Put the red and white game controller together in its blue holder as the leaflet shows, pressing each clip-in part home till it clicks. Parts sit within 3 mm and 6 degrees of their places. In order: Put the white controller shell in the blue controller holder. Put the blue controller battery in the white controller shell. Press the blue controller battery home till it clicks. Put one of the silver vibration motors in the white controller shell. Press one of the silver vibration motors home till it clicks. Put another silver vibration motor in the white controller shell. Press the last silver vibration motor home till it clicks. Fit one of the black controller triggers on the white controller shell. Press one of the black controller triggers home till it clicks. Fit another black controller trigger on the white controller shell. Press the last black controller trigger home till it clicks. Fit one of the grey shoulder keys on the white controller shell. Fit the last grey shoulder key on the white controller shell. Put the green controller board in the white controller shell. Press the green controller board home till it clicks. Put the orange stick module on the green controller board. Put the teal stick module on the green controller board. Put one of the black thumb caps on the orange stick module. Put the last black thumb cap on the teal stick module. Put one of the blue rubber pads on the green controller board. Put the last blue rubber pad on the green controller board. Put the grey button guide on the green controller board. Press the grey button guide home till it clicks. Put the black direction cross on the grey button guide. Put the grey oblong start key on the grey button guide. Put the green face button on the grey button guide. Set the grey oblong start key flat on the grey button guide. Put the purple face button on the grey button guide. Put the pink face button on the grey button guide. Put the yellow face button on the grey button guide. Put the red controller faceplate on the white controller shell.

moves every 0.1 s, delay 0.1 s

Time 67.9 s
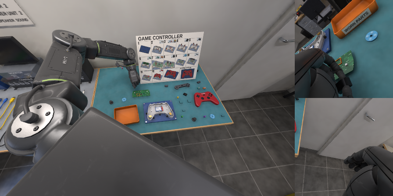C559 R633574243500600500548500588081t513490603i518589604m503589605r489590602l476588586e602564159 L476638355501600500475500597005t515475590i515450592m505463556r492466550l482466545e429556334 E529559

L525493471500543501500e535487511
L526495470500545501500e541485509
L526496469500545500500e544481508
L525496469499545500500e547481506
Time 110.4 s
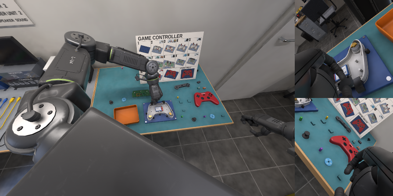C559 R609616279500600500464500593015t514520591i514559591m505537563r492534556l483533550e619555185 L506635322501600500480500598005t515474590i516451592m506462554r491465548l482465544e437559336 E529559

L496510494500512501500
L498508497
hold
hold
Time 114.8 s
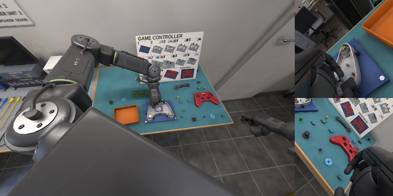C559 R609616279500600500464500593015t514520591i514559591m505537563r492534556l483533550e619555185 L505636321501600500484500599012t514478590i514443592m506463562r491466555l482466549e437560336 E529559

L483463517500474500500e461480490
L477469523500465500500e454483485
L474476527499459500500e449486480
L472481528499456500500
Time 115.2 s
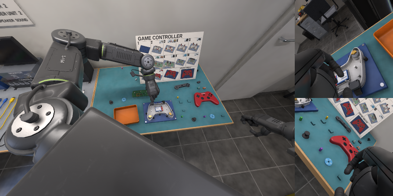C559 R609616279500600500464500593015t514520591i514559591m505537563r492534556l483533550e619555185 L500625327500600501455499589012t514478590i514443592m506463563r491466556l482467550e423554332 E529559

L472483529499454500500
L472484529500454500500
L472484529500454500500
L472485529500455500500
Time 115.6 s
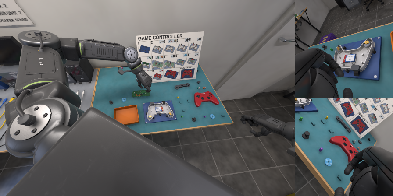C559 R609615279500600500464500593015t514520591i514559591m505537563r492534556l483533550e619555185 L491619337500600500416500555012t514478590i514443592m506463563r491466556l482467550e407553323 E529559

L473485528500456499500
L475487526500459499500
L478490523500464499500
L482494519500470500500
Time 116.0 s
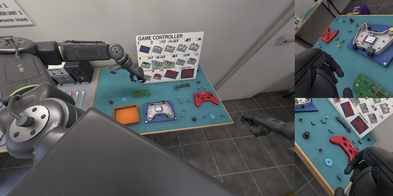C559 R609615279500600500464500593015t514520591i514559591m505537563r492534556l483533550e619555186 L482615346500600500400500509012t514478590i514443592m506463563r491466556l482467550e397553313 E529559

L486499514500477500500
L491503509501485500500
L494505505501491500500
hold
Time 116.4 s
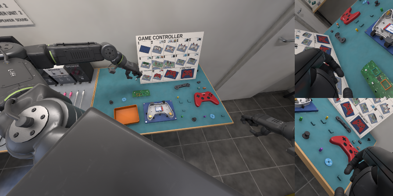C559 R609615279500600500464500593015t514520591i514559591m505537563r492534556l483533550e619555186 L478615351500600500401500483012t514478590i514443592m506463563r491466556l482467550e394554310 E529559

hold
hold
L500500499
hold
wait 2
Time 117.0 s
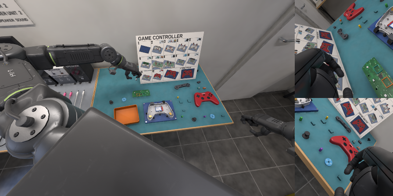C559 R609615279500600500464500593015t514520591i514559591m505537563r492534556l483533550e619555186 L478615352500600500402500481012t514478590i514443592m506463563r491466556l482467550e394554310 E529559

hold
hold
L500499498
hold
L500500499
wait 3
L500499499 B499500506
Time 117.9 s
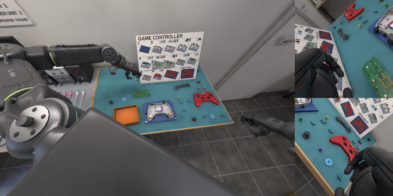C559 R609615279500600500464500593015t514520591i514559591m505537563r492534556l483533550e619555186 L478616352500600500402500481012t514478590i514443592m506463563r491466556l482467550e394554310 E529559

B497499517
B494498531
L499499498500500500500 B491497543
B489496553
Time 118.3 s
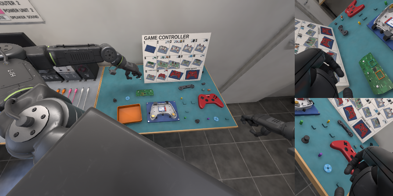C559 R609616279500600500464500593015t514520591i514559591m505537563r492534556l483533550e619555185 L478616351500600500402500481012t514478590i514443592m506463563r491466556l482467550e394554310 E529559

B488495562
B487494569
B486494574
B486494575
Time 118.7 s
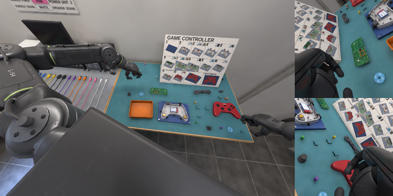C559 R609615279500600500464500593015t514520591i514559591m505537563r492534556l483533550e619555186 L478616351500600500402500481012t514478590i514443592m506463563r491466556l482467550e394554310 E529559

L499499499 B486494574
B486494571
B487495566
B489496558
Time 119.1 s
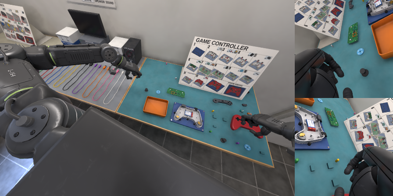C559 R609615279500600500464500593015t514520591i514559591m505537563r492534556l483533550e619555186 L478615352500600500402500481012t514478590i514443592m506463563r491466556l482467550e394554310 E529559

B491496548
B493497536
B496498523
B498499510
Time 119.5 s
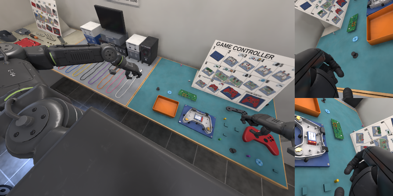C559 R609615279500600500464500593015t514520591i514559591m505537563r492534556l483533550e619555186 L478615352500600500402500481012t514478590i514443592m506463563r491466556l482467550e395554310 E529559

hold
hold
hold
hold
R503500500500503500500t499495500i499505500
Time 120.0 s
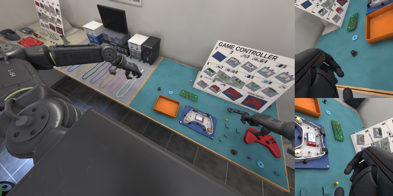C559 R609615279500600500464500593015t514520591i514559591m505537563r492534556l483533550e619555186 L478615352500600500402500481012t514478590i514443592m506463563r491466556l482467550e394554310 E529559

R507500501500508500500
R515502504500516500500
R523502507500524500500i500501500
R531503509500533500500
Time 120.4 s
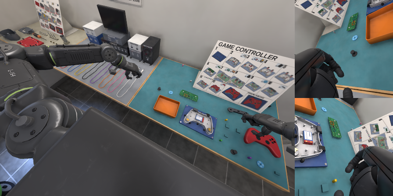C559 R612616280500600500475500597022t513515591i513564592m505537563r492534556l483533550e619555186 L478615352500600500402500481012t514478590i514443592m506463563r491466556l482467550e394554310 E529559

R537504511500539500500
R541505512501543499500
R542505513501544499500
R542504513501545499500
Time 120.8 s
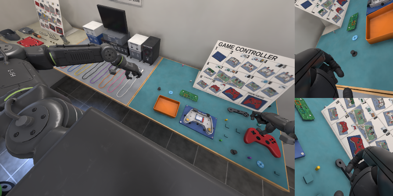C559 R624618284499600499518501598022t513515591i513564592m505537563r492534556l483533550e620555189 L478615352500600500402500481012t514478590i514443592m506463563r491466556l482467550e394554310 E529559

R543504513501545499500
R543504513501546498500
R543504513500545498500e507501536
R542504513500545498500e506500542
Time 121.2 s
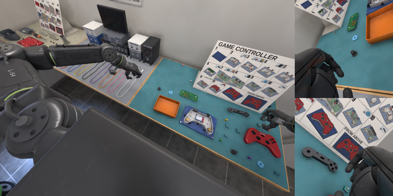C559 R638620288499600500564501577022t513515591i514564592m505537563r492534556l483533550e622556198 L478615352500600500402500481012t514478590i514443592m506463563r491466556l482467550e394554310 E529559

R543504513500545498500
R542504513500546498500
R542505513500546499500
R541507512500545499500
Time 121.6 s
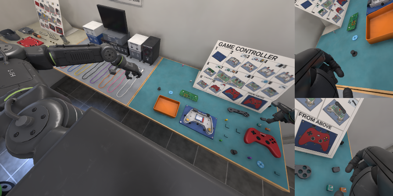C559 R653621293499600500593501536022t513515591i514564592m505537563r492534556l483533550e623557213 L478615351500600500402500481012t514478590i514443592m506463563r491466556l482467550e394554310 E529559

R540511512500543499500
R535520511500538499500
R528530509500531499500
R518536505500522498500
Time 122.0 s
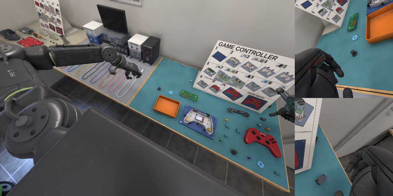C559 R666626297498600500599502490022t513515591i514564592m505537563r492534556l483533550e620562230 L478615351500600500402500481012t514478590i514443592m506463563r491466556l482467550e394554310 E529559

R511536502500514498500
R505530500
R502522499
R500512499
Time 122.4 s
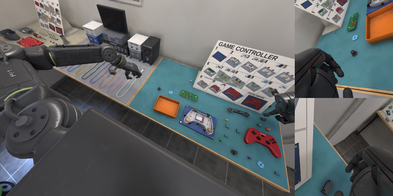C559 R670637298500600500597500474022t513515591i514564592m505537563r492534556l483533550e617568238 L478615351500600500402500481012t514478590i514443592m506463563r491466556l482467550e394554309 E529559

hold
R499501499500500500500
hold
hold
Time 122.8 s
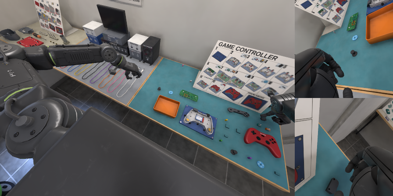C559 R670639298500600500597500474022t513515591i514564592m505537563r492534556l483533550e616569239 L478615351500600500402500481012t514478590i514443592m506463563r491466556l482467550e394554310 E529559

R498504499e498499504
R497508499
R497513499
R498516498
R499514498
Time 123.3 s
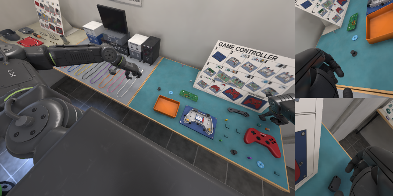C559 R669643298500600500597500474022t513515591i514564592m505537563r492534556l483533550e615570240 L478616351500600500402500481012t514478590i514443592m506463563r491466556l482467550e394554310 E529559

R499510499
hold
R499502499
hold
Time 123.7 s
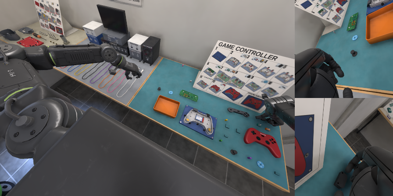C559 R669646298500600500597500474022t513515591i514564592m505537563r492534556l483533550e615572241 L478616351500600500402500481012t514478590i514443592m506463563r491466556l482467550e394554310 E529559

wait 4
R500499498
hold
hold
R500500499
hold
hold
Rt501503500i500497500
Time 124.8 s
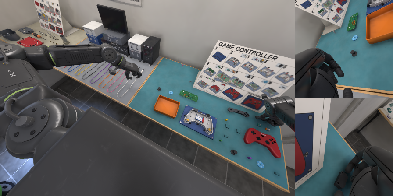C559 R669646298500600500597500474022t513515591i514564592m505537563r492534556l483533550e614572241 L478616351500600500402500481012t514478590i514443592m506463563r491466556l482467550e394554310 E529559

Rt501505500i501495500
Ri501495500
Ri500495500
Rt500502500i500495500
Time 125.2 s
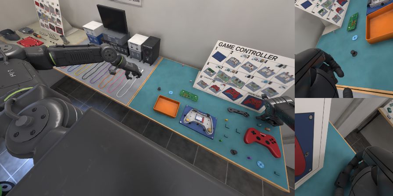C559 R669646298500600500597500474015t514520591i514558592m505537563r492534556l483533550e614572241 L478616351500600500402500481012t514478590i514443592m506463563r491466556l482467550e394554310 E529559

Ri500495500
Rt500502500i500495500
Rt500500499i500499499m500500499r500500499
Rt500503498i500497498m500500498r500500498l500500499
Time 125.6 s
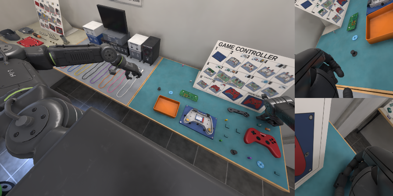C559 R669646298500600500597500474013t514520591i514555592m505536563r492534556l483533550e615572241 L478616351500600500402500481012t514478590i514443592m506463563r491466556l482467550e394554310 E529559

Ri501497498m500500497r500500497l500500498
Rt501504499i501495499m500500497
Rm500500497r500500498l500500498
R500500499m500500497r500500498l500500498
Rt500503499i501495498r500500498
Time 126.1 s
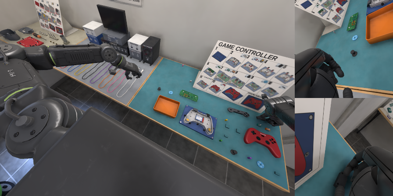C559 R669646298500600500597500474011t515522591i515555592m505537558r492534552l482533547e614572241 L478616351500600500402500481012t514478590i514443592m506463563r491466556l482467550e394554310 E529559

Rm500500497r500500498l500500498
hold
Rr500501498l500501498
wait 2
R499497499
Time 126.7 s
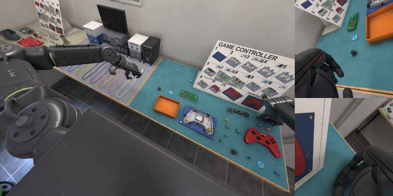C559 R669647298500600500597500474011t515522591i515555592m505537555r492535549l482534544e614572241 L478616351500600500402500481012t514478590i514443592m506463563r491466556l482467550e394554310 E529559

R499492499m500501499r499501499
R497483499500498500500
R493474499500493500500
R483473499500483500500
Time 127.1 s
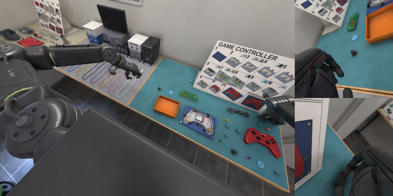C559 R668642298500600500597500476011t515522591i515555592m505538554r491535548l482534544e616569238 L478616351500600500402500481012t514478590i514443592m506463563r491466556l482467550e394554309 E529559

R473476501500473500500
R464485501500464500500e514483462
R458491501500459501500
R455496501500456501500
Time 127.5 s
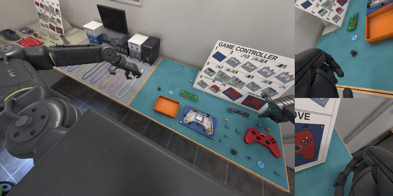C559 R659636299501600500599499511011t515522591i515555592m505538554r491535548l482534544e621563226 L478615351500600500402500481012t514478590i514443592m506463563r491466556l482467550e394554310 E529559

R454497501500455501500
R454497501500455501500
R455498501500455501500
R455498501500454501500e502492480
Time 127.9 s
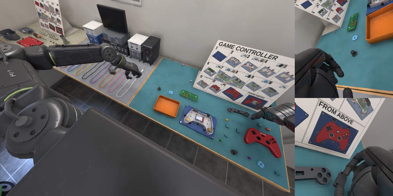C559 R644635299501600500581500558011t515522591i515555592m505538554r491535548l482534544e623561215 L478615351500600500402500481012t514478590i514443592m506463563r491466556l482467550e394554310 E529559

R455498501500454501500
R455497502500454501500
R454498502501455501500
R455497502501455501500t500504498i501494498
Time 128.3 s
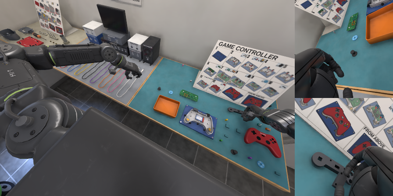C559 R629634300500600499542501591011t515522591i515554592m505538554r491535548l482534544e623559210 L478615351500600500402500481012t514478590i514443592m506463563r491466556l482467550e394554310 E529559

R455498502501455501500
R455497502500454501500
R455497502500454501500
R454497502500454501500
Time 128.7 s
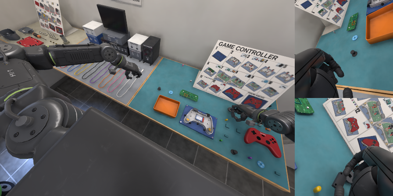C559 R614634301500600499491501600011t515522591i515554592m505538554r491535548l482534544e623557211 L478615351500600500402500481012t514478590i514443592m506463563r491466556l482467550e394554310 E529559

R454497503501455501500
R454498503501455501500e498507522
R455498503501455501500e498507523
R458498502500458501500
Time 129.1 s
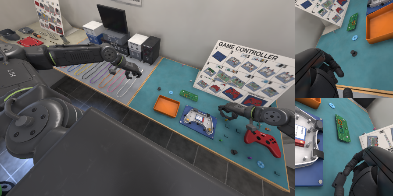C559 R600634302501600499444501583011t515522591i515554592m505538554r491535548l482534544e623559217 L478616351500600500402500481012t514478590i514443592m506463563r491466556l482467550e394554310 E529559

R462500501500462502500
R468502501500468501500
R475506501500475501500
R483509500500483501500
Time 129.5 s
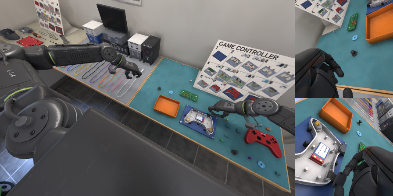C559 R588634302500600500415501553011t515522591i515554592m505538554r491535548l482534544e622561224 L478615351500600500402500481012t514478590i514443592m506463563r491466556l482467550e394554310 E529559

R491510500
R496507499
R498504499
hold
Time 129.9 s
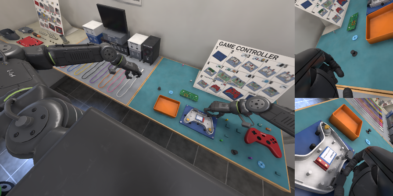C559 R586636302500600499413500549011t515522591i515554592m505538554r491535548l482534544e621563227 L478615351500600500402500481012t514478590i514443592m506463563r491466556l482467550e394554310 E529559

hold
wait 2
R501501500500499500500
R501502500
R500503501
